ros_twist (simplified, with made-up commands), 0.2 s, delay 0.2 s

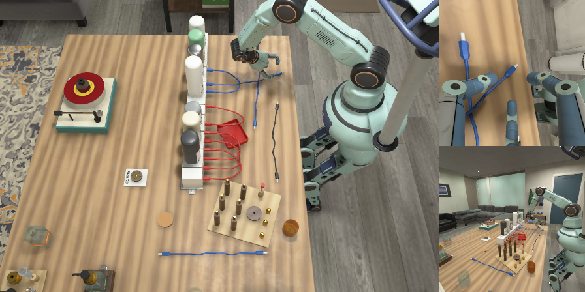R 286 -260 70, -60 -27 -75, -70 64 33, 52, tips 0 -34 147, 30 17 147, -29 17 147. Base. Camera 505 965 1469, 1 -50 -87, -100 -1 0

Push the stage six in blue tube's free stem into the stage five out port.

twist: {linear: {x: -0.026, y: -0.013, z: -0.070}, angular: {x: 0.00, y: 0.04, z: -0.01}}
gripper: {position: 0.042}
thumb: {thumb_x: 0.000, thumb_y: 0.000, thumb_z: 0.000}
index: {index_x: 0.000, index_y: 0.000, index_z: 0.000}
middle: {middle_x: 0.000, middle_y: 0.000, middle_z: 0.000}
cmd_vel: {linear: {x: 0.000, y: 0.000}, angular: {z: 0.00}}
